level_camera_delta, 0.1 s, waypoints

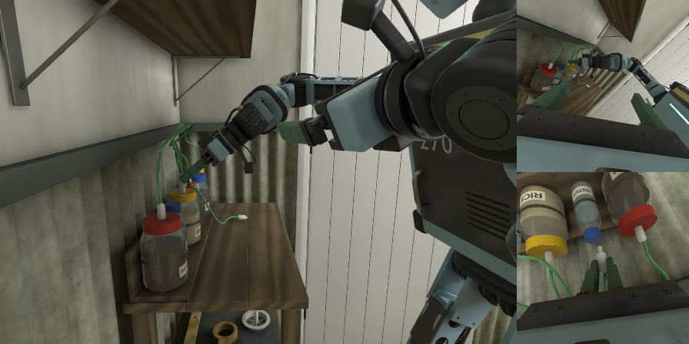R -177 168 714, -76 64 -12, 9 -7 -99, 14. L 84 2 375, -32 7 94, 84 -43 32, 110. Base. Camera 399, 0 21 98, 100 0 0

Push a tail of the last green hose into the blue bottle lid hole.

R478503508505494507486 L500500500 B500500500
